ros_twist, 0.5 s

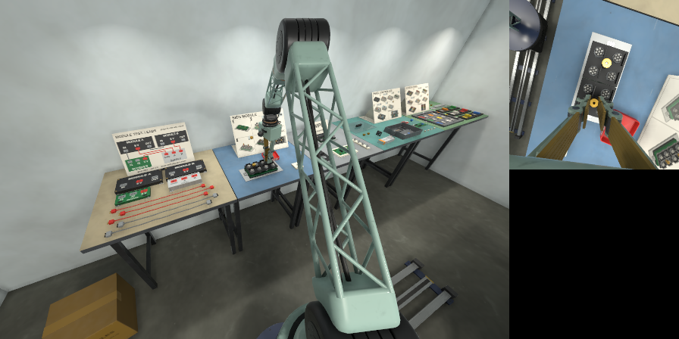R 889 -298 934, 0 0 -100, 99 16 0, 18. Camera 59 174 1594, 72 -32 -62, -41 -91 0

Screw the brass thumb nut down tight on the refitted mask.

twist: {linear: {x: 0.000, y: 0.000, z: 0.000}, angular: {x: 0.00, y: 0.00, z: -1.51}}
gripper: {position: 0.000}
